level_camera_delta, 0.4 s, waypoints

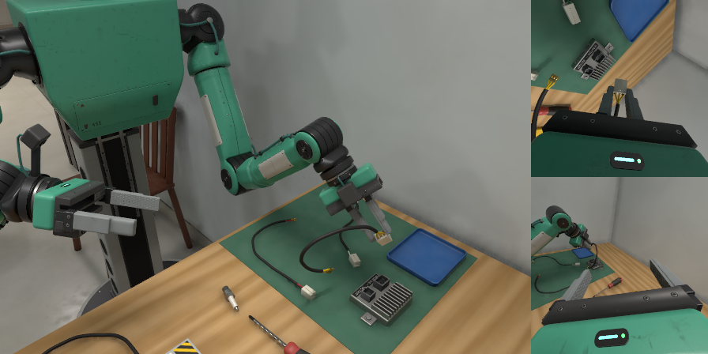R -176 341 452, 99 15 -5, 0 -36 -93, 110. L 216 492 597, 55 72 -43, 78 -62 -4, 22. Camera 1499, 0 53 85, 100 0 0

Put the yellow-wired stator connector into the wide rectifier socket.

R500500500 L515553498467463529478
